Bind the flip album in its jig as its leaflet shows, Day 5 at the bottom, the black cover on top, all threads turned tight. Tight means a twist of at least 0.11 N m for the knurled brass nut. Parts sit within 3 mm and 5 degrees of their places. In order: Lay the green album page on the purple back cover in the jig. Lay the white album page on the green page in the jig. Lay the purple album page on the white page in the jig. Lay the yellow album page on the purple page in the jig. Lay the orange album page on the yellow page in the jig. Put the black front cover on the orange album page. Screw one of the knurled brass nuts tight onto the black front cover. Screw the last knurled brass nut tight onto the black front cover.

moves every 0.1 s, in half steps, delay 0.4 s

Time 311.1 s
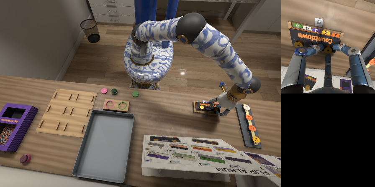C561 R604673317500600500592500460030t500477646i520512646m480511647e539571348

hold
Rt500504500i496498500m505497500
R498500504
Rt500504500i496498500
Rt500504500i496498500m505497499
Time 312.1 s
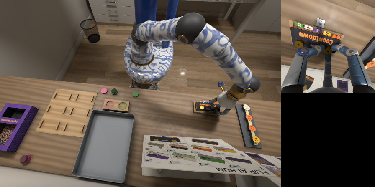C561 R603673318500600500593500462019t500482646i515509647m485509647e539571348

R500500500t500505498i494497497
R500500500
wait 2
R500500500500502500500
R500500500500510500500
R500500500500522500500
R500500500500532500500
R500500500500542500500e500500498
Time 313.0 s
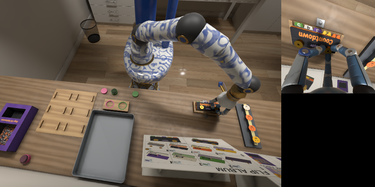C561 R603673318500600500592500462017t500484646i514508646m486508647e539571348

R500500500500552500500
R500500500500562498500e498502496
R500500500500572498500t500505498i492498497m507494497e496502496
R500500500500578500500t500506497i491498496e498502498
R500500500500584500500i490497496m508493496e500500500
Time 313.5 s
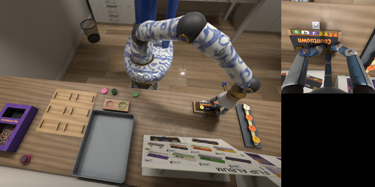C561 R603673318500600500576500435017t500484646i515508646m486509647e540571349

R500500500498588500500e498500498
R498500500498592500500i491497496e498500498
R498500500500594500500e498500498
R500500500500594498500e498500500
R500500500500592498500e498500500
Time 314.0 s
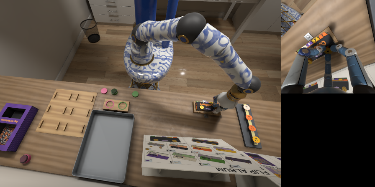C561 R604673318500600500514500401016t500484646i514508646m485508647e539571348

R498500500500588500500e498500500
R498500500500584500500e500500498
R500500500498578500500e498500498
R500500502498570500500
R500500502500562500500e500500500
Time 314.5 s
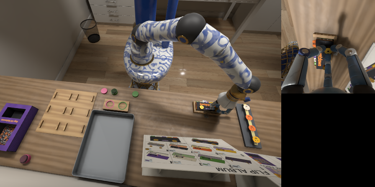C561 R604673318500600500436500423016t500484646i514508646m486508647e539571348

R500500502500552500500
R498500500500542498500e496500498
R500500502500530498500
R500500500500518500500
hold
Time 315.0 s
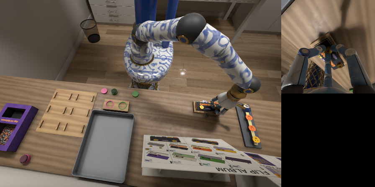C561 R604673318500600500404500473016t500484646i514508646m486508647e539571348

R500500502500502500500
Ri492498497m508495496
Ri491498496m509494495
Rm508495496
Rt500502499i496499498m503497498
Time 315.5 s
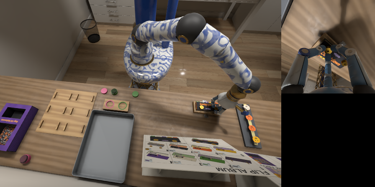C561 R604673318500600500401500489016t500484646i514508646m486508647e539571349

R500498500t500499500i500499500m499500500
Ri501500500
Rt500498500i501501500m498501500
Rt500498500i502501500m498501500
Rt500496500i503502500m496502500
Rt500496500i504503500m496502500
Ri503502500
hold
Rt500499500
hold
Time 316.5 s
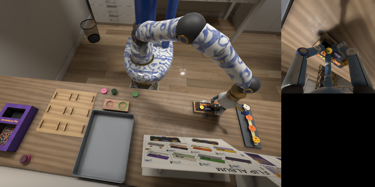C561 R604673318500600500401500489025t500480646i518510647m482510647e539571349

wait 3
R498498500500498500500
R498498500500494500500
R500498500500488500500
R500500500500482500500
R500500500500476500500
R500500500500468500500
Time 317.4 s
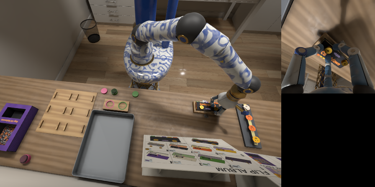C561 R603673318500600500401500487030t500477646i520511647m480511647e539571349

R500500500500464500500e502500500
R500500500500458500500
R500500502500452500500e502498502
R498500500500448500500
R500498500500442500500e502500502
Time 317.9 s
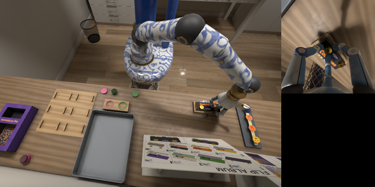C561 R603673318500600500407500463030t500477646i520511647m480511647e538571348

R500498500500438500500
R500500502500432500500e502500502
R498500500500428502500
R500500500500424502500e504500502
R500500498502420500500e502498502
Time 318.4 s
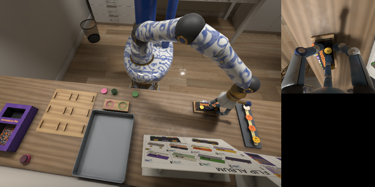C561 R604673318500600500436500423030t500477646i520511647m480511647e538571348

R500498500502416500500
R500498500500414500500e500500500
R500500500500412500500e502500504
R500500502500408500500e502500502
R500500500500406502500e500500500
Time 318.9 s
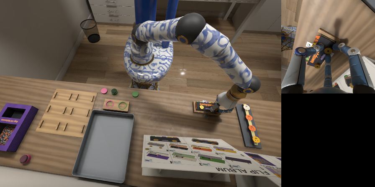C561 R604673318500600500493500400030t500477646i520511647m480511647e539571348

R500498500500404502500e502500500
R500500500500404500500e500500500
R498500500502402500500e500500500
R498500500502402500500e500500500
R500498500500402500500e502500500
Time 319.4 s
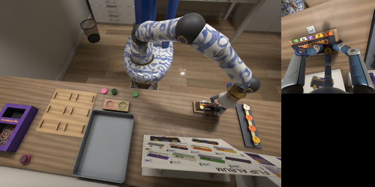C561 R604673318500600500575500434030t500477646i520511647m480511647e539571348

R500500500500402500500e502500500
R500500500500402502500e502502500
R500500500500404502500e502502500
R500498500500406500500e500500502
R500498500500408500500e500498502
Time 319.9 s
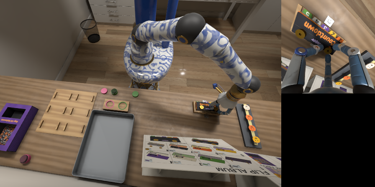C561 R603673318500600500599500516030t500477646i520511647m480511647e539571348

R500500500500410500500e500500500
R500500500500412500500e500500500
R500500500500416500500e500500500
R500498500500420500500e500500500
R500500500500422500500e500500500
